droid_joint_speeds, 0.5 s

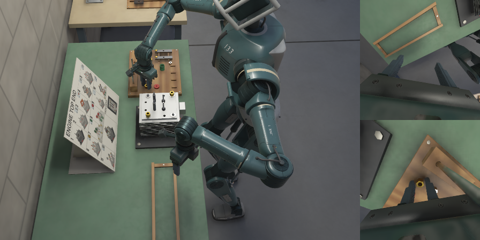R joints 73 40 -98 97 74 -73 12, 446 -175 18, 0 0 -100, 74 -67 0, 26. L joints 120 97 -112 128 -88 98 -9, 300 396 212, 0 -1 -100, -66 -75 1, 82. Torso joints 439. Base. Camera 367 1119 1382, -4 -62 -79, -100 6 1

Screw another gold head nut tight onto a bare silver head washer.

[-0.01, 0.00, 0.00, 0.01, -0.03, 0.01, 0.02, 0.83, 0.00, 0.00, 0.00, 0.00, 0.00, 0.00, 0.00, 0.26, 0.000, 0.000, 0.000, 0.000]
